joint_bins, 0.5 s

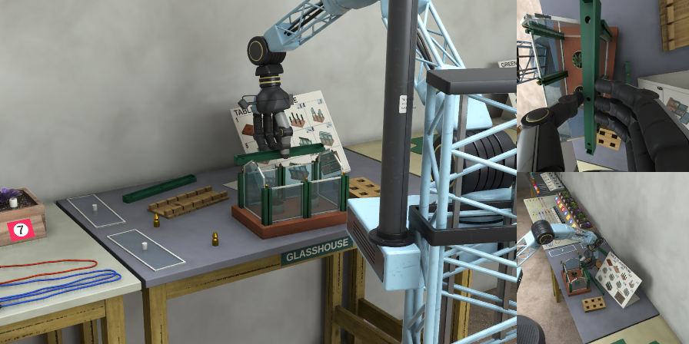R joints -11 41 22 85 -12 69 17, 681 307 172, -22 -6 -97, 92 31 -23, 18, tips 0 -45 176, 30 -4 168, 0 -4 167, -30 -4 167. Torso joints 470. Base. Camera -1418 648 792, 94 -13 -31, -14 -99 -1

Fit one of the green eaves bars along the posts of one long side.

127 136 127 122 129 135 128 5 128 128 128 128 128 128 128 128 128 128 128 128 128 128 128 128
